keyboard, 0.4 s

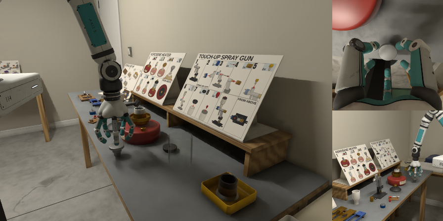R -196 322 703, 0 100 0, -34 0 -94, 71, tips 0 -44 147, 41 -14 146, 26 35 146, -26 35 146, -41 -13 147. Camera 402, 0 30 95, 100 1 0

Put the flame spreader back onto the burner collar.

> f5
